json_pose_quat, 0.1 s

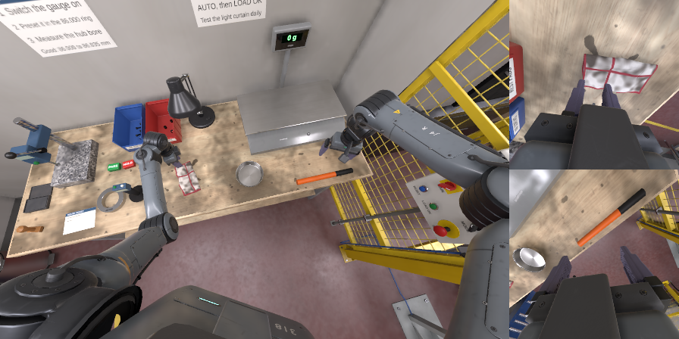R 604 -216 268, 0 0 -100, 0 -100 0, 94. L 445 494 98, 0 0 -100, -77 -64 0, 35. Base. Camera 214 15 902, 35 10 -93, 27 -96 0
{"right": {"position": [0.604, -0.216, 0.268], "rotation": [0.000, 1.000, 0.000, 0.000], "gripper": 0.094}, "left": {"position": [0.445, 0.494, 0.098], "rotation": [0.001, 0.905, -0.425, 0.001], "gripper": 0.035}, "base": [0.000, 0.000, 0.000]}

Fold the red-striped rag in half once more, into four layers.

{"left": {"position": [0.447, 0.496, 0.092], "rotation": [0.002, 0.906, -0.423, -0.001]}}
